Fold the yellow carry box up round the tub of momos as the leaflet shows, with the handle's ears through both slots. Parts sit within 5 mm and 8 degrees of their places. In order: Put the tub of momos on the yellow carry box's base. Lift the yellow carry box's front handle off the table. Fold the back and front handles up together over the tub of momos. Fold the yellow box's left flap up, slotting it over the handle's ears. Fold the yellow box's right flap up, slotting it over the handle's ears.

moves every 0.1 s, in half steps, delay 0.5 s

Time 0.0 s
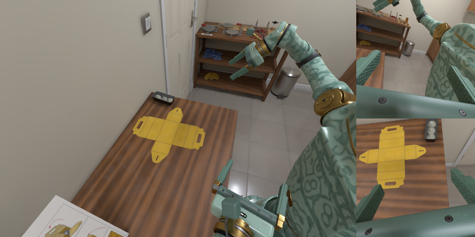C547 R559597413433573512515498599110e653593433 L547593292555507583583488446110e553636204

hold
B501498504
B505493515
R500500500 L500500500 B511487530
B517481545
B521475556
B525471566
B527469572
B528469574
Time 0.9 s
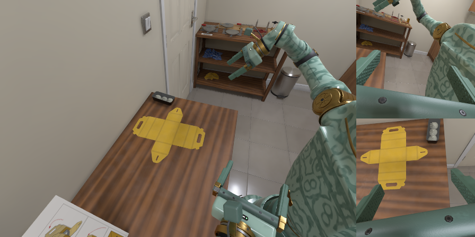C547 R555597412432573510512498599110e650593434 L547593291553507585585488448110e554636204

B528469574
B526470569
B523473562
B519478551
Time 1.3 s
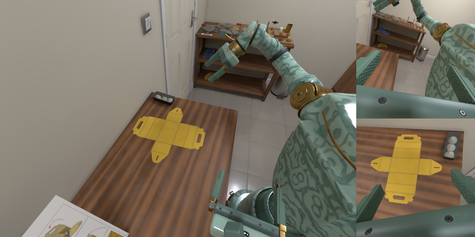C547 R529597408432573498495498600110e622593444 L541593287538507592592488463110e563636201

B514484538
B508490523
hold
hold
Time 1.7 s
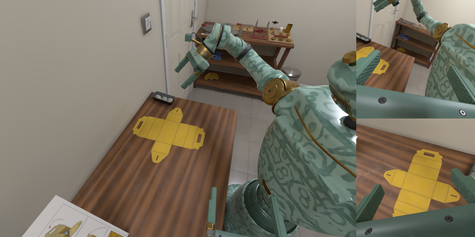C547 R499597395434573484474498597110e582593450 L536594279517507598598488483110e575636200

hold
hold
hold
hold
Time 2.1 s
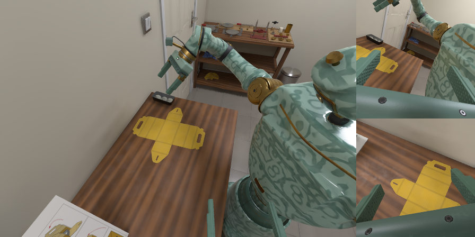C547 R485597387436573477465498594110e559593450 L534594276508507599599488493110e582636201

hold
hold
R498498499499502502500
R495496502497504503500
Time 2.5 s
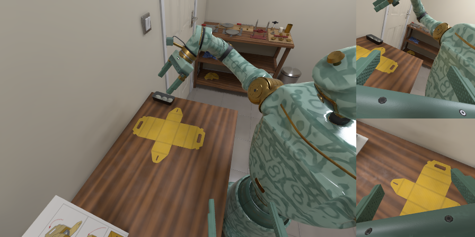C547 R486597387436573478465498594110e559593450 L534594276508507599599488493110e582636201

R488492501493506506500
R481486503491508509500
R477482503489512510500
R472478505485516513500
R467472505483518519500
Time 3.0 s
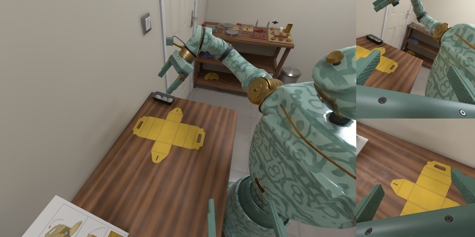C547 R486597387435573478466498594110e559593450 L534594276508507599599488493110e582636201

R464466508479518522500
R461460509476518524500
R458454510474520528500
R458448512473520532500e499510502
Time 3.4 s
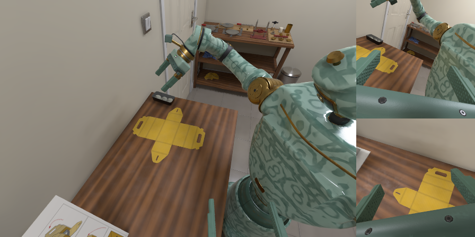C547 R481594388429567478473503596110e559594450 L534594276508507599599488493110e582636201

R459440514469518534500e501514503
R462436516468514538500e498520499
R469428517469512541500e500518500
R475424517470508543500e502516501
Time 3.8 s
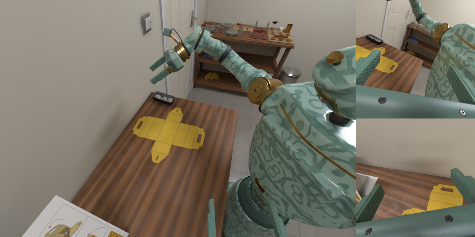C547 R473587389417551479484515598110e558595450 L534594276508507599599488493110e582636201

R480420515471504546500e504518502
R490422513473500547500
R501422507474496548500
R510426502479490547500e503518499
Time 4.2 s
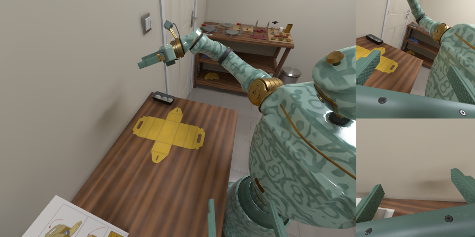C547 R465574392405524481490534594110e558597450 L534593276508507599599488493110e582636201

R519430496486484546500e508516501
R525442487492480542500e506514501
R532454482498476539500e508518501
R534474473505474533500e512520503
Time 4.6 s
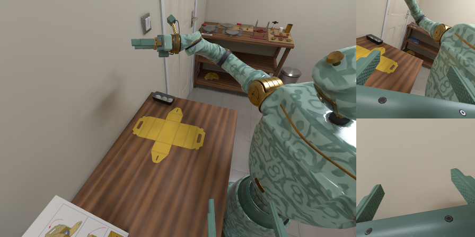C547 R461558395402490481479548585110e558600450 L534594276508507599599488493110e582636201

R536490468513472525500e509518500
R534506463520472520500e509518500
R531526461526472511500e511518500
R522550461531474503500e513516501
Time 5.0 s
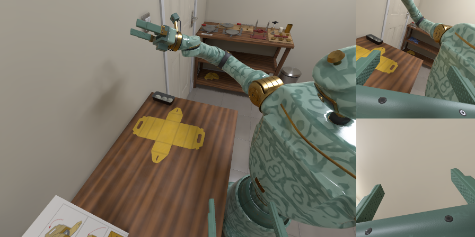C547 R465545393414458472454545576110e560603450 L534594276508507599599488493110e582636201

R515566467536478494500e514512502
R504584476538484484500e516510503
R497598488538492478500e518508504
R490608502539498471500e518508504
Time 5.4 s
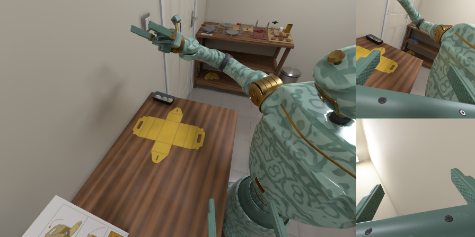C547 R472544386429449451433529568110e562607450 L534593276508507599599488493110e582636201

R483614519540504465500e518506504
R479616537537512462500e514504502
R478618554536520459500e516504503
R480614570532526457500e517508501
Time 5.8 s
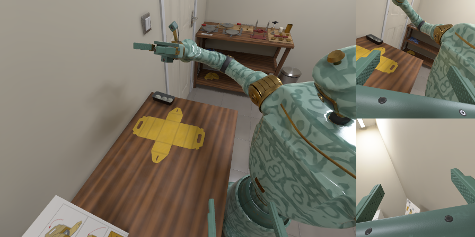C547 R474559380435468431425517564110e565610451 L534593276508507599599488493110e582636201

R482606584529532458500e519506502
R488598595527538459500e516500503
R494590602523542462500
R499576605520546465500
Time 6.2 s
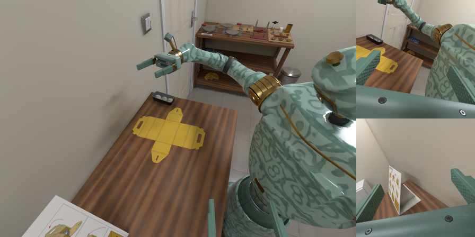C547 R470584385428505431432517572110e569612452 L534594276508507599599488493110e582637201

R507564608517548471500
R514552607516548474500
R516542601513546480500
R519534594512546483500
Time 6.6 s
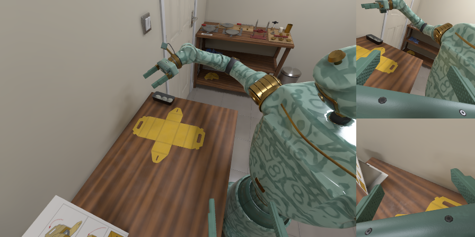C547 R467606403420539454457518589110e573613452 L534594276508507599599488493110e582636201

R523526587511542485500
R526518579509540489500
R524512570508536492500
R522508558507530494500
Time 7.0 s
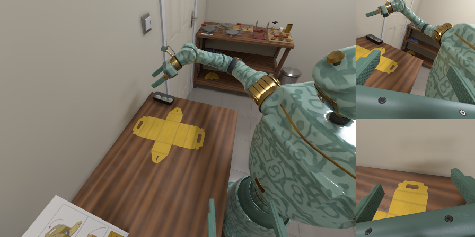C547 R468619426421559487493512599110e576613452 L534593276508507599599488493110e582636201

R520504548506526496500
R516502538503522497500
R512500527503516499500
R508500517503510499500
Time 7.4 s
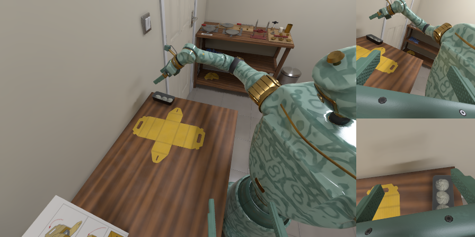C547 R473624444427567515524505597110e579613453 L534593276508507599599488493110e582636201

R505500509
hold
hold
hold
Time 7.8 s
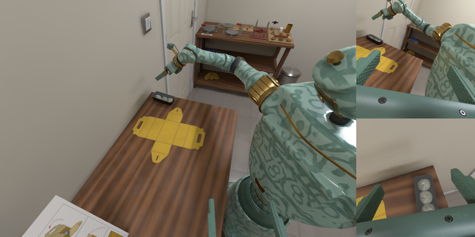C547 R476625453432568529541501591110e580613453 L534593276508507599599488493110e582636201

R501504498e496508498 L500504500
R500518500e494532495 L498518499e501512492
R498536499501500498500e489558491 L496536498501500498500e499526487
R498550499e490570489 L498548499e500540485
R499558497e492574488 L498556499e501548487
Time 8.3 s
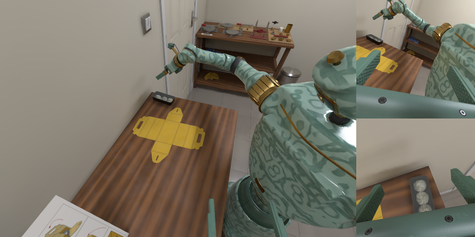C547 R477625455434568532544500590110e580613453 L534593276508507599599488493110e582636201

R500548500e493566490 L500548500e499544488
R502540501e493558490 L502540501e494542489
R502540501e495558491 L503540499e494542489
R502538501e493560490 L503540499e494544489
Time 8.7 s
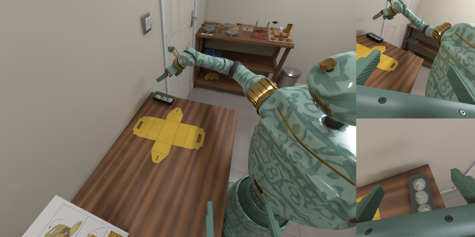C547 R477631455434568532544500590110e579619452 L534599276508507599599487493110e582639200

R502528501e492554492 L504528500e490540489
R504512502499500502500e494536495 L506512501499500502500e489524491
Re497516497 Le495506496
L504496502
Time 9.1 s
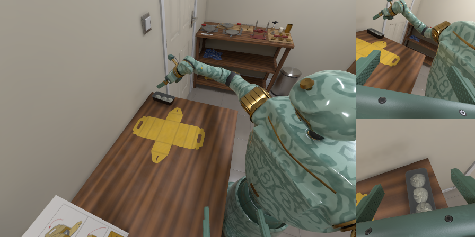C547 R477641455434568532544500590110e578633450 L533609276508507599599487493110e582649197

hold
hold
R496512498500500500474 L500502500
R496524498e508496501
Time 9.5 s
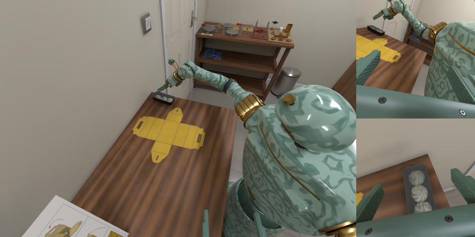C547 R477646455434568532543500590110e576644448 L534614275508507599599488493110e580656195

R491542500e513496501
R487554501
R485562500500498500500
R487566501
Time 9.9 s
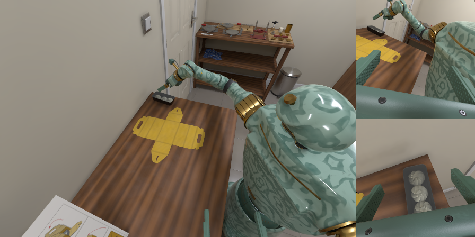C547 R477646455434568532544500590110e576644448 L534614276508507599599488493110e580656195

R489564500
R491560500500500500492
R493552501
R497542501
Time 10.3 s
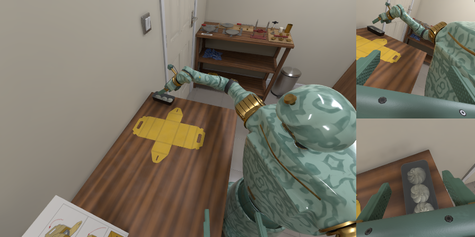C547 R475656455434568532544500590084e578644448 L534614276508507599599488493110e580656195

R500528500
R500514500
R500506500
hold
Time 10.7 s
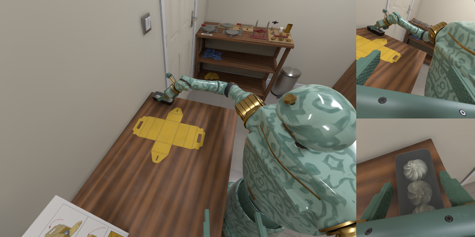C547 R472669455434568532543500590076e579649446 L534614276508507599599488493110e580656195

hold
R502498501500500500486
hold
hold
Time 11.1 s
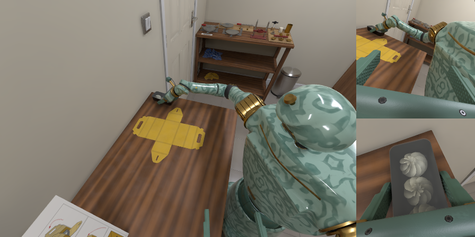C547 R471674455434568532543500590076e579651445 L534614276508507599599488493110e580656195

hold
R500498500500500500495
R500492500
R500480500
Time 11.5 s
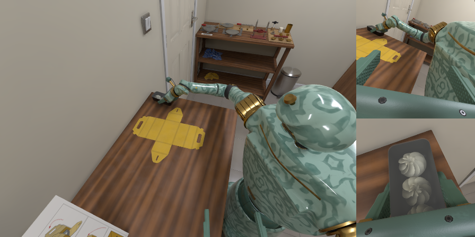C547 R472675455434568532543500590066e579651445 L534614276508507599599488493110e580656195

R503460499
R503446499
R500446500
R500458500
R500476500
hold
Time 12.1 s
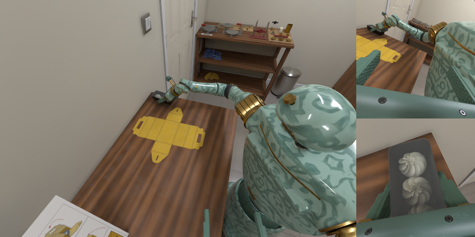C547 R471672455434568532543500590066e579651446 L534614276508507599599488493110e580656195

hold
hold
R504498491500494500500 L502510514497500501500
R506496481500486500500 L503522532495498502460
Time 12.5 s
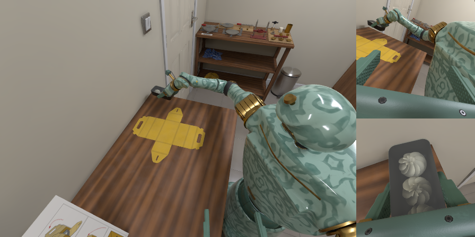C547 R472662455434568532543500590066e577647447 L534614276508507599599488493110e580656195

R508494467500476500500 L503540556490496502460
R511494457500470500500 L502552575488494503460
R511494450500464500500 L503560587485494504460
R512494448500462500500 L503562587483494503460
R512492444500462500500 L504564589483494503461
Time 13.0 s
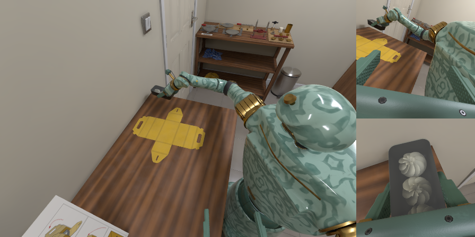C547 R472662455433568531542500591066e577647447 L534615277508508599599488493110e580656195

R514492445498464499500 L504564589483494503500
R513492447498464499500 L502562589482494505500
R513494447500462500500 L502562589482494505500
R515494446500462500500 L502564589485492504500
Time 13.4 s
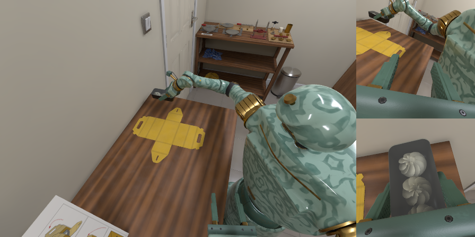C547 R474661446429568517522500598066e581649446 L534625291504516599599490497039e576659199

R515492446500462500500 L502564589485492504500
R515492446498462499500 L502564589482494505500
R515494446498462499500 L502562589482494505500
R517494446500464500500 L503562587483492503500
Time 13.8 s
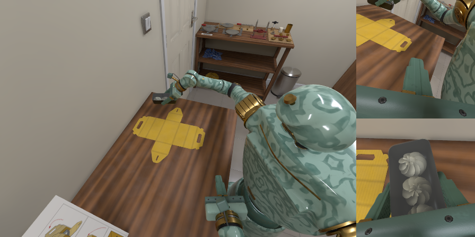C547 R476660435427568497495500600066e583649446 L535639310500528596600492502000e568661205

R517492446500464500500 L501560581483492503500
R517492446500462500500 L501548566488494503500
R517494446498462499500 L501534547490496502500
R519494447498462499500 L500518524
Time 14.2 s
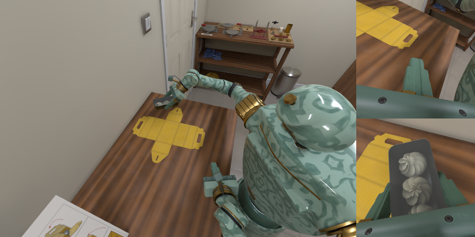C547 R479659423431568477468500595066e584649446 L535652329495538592600496507000e559664217

R519492447500462500500
R519492447500462500500
R519492447500464500500
R520494450500464500500
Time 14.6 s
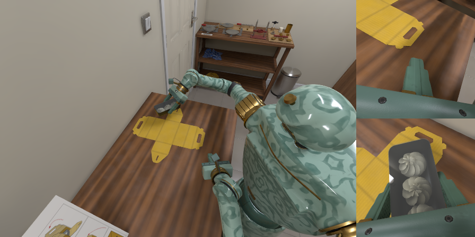C547 R483657412439568459444500583066e582647447 L535664346490548587599499512000e552667232

R520492450500462500500
R519492452500464500500
R519494454498466499500
R516496463498474499500
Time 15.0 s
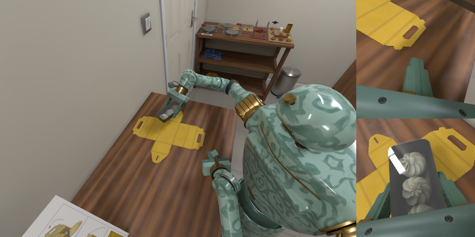C547 R487656401453568444423500564066e579645448 L535667349489550586599499513000e551667236

R511494476499482502500
R506496487499490502500
hold
hold
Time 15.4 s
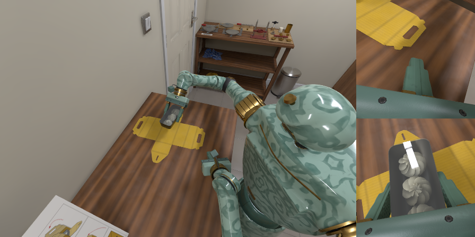C547 R491655390470569434409500541066e573641449 L535667349489550586599499513000e551667236

hold
hold
hold
R495510502
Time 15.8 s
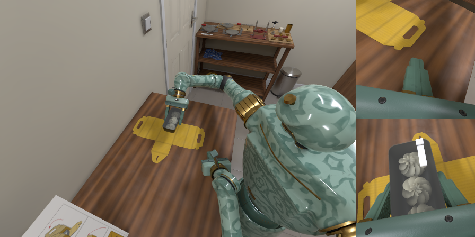C547 R493654385480568429404500527066e569638449 L535667349489550586599499513000e551667236

R488524503
R479542504500498500500
R474556504
R477560503502498501500
R483556503
R489544504e493492501
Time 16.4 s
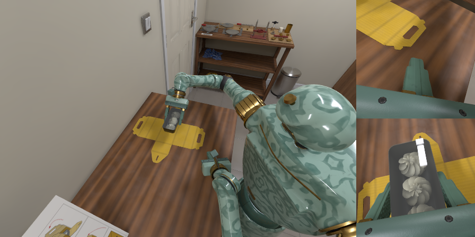C547 R493655385480568429404500527066e569638449 L535667349489550586599499513000e551667236

R497532503
R500520500
R500508500500500500518
R500502500
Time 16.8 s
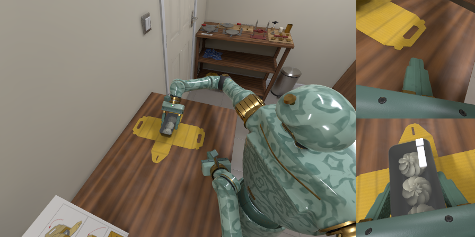C547 R488666385481568429403500526066e566637449 L535667349489550586599499513000e551667236

hold
hold
hold
hold
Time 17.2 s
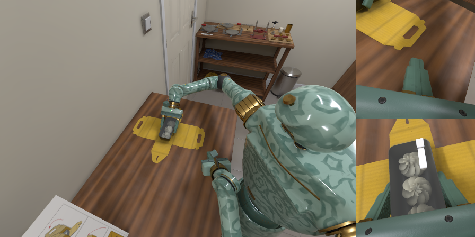C547 R486674386481568429403500526066e565636449 L535667349489550586599499513000e551668236

hold
hold
R503498499
hold
R502498501
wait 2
R501482503
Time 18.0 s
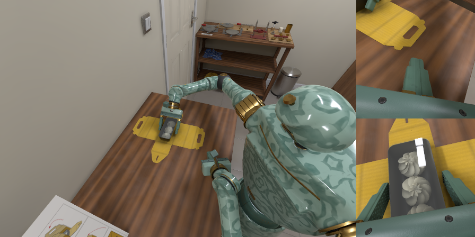C547 R486674386481568429403500526084e565636449 L535667349489550586599499513000e551668236

R504464506
R513444510
R525434513
R549446509500502500500
R575466503498504499500
R595488498
